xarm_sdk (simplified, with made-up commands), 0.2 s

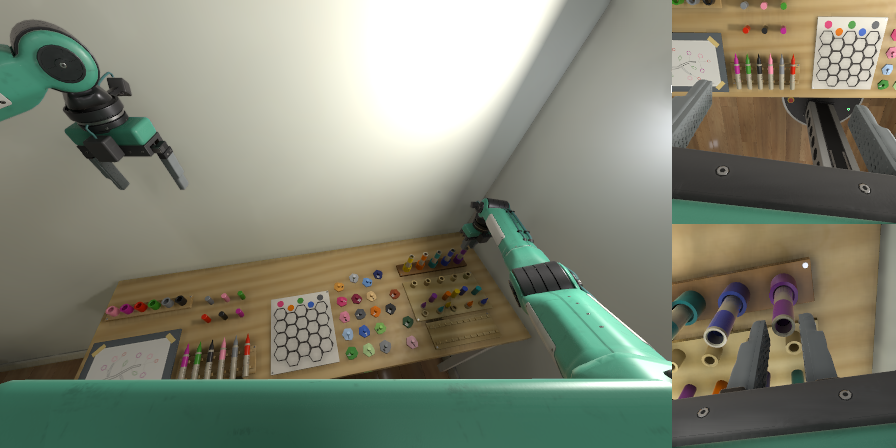R 685 -532 121, -1 -1 -100, 17 -99 1, 25. L 502 366 599, 0 0 -100, 0 -100 0, 110. Base. Head 0 49. Camera 134 0 902, 65 0 -76, 0 -100 0
right.set_servo_cartesian([685.0, -531.9, 120.5, 179.7, 0.3, 9.8])
right.set_gripper_position(189)
left.set_servo_cartesian([501.9, 365.6, 599.2, 179.9, 0.1, 0.0])
left.set_gripper_position(850)
base.move(0.0, 0.0, 0.0)
head.move(-0.1, 49.3)

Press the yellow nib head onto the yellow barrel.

right.set_servo_cartesian([674.5, -526.2, 131.8, 179.7, 0.3, 9.8])
left.set_servo_cartesian([502.0, 365.7, 599.1, 179.9, 0.1, 0.1])
base.move(0.0, -0.1, 0.0)
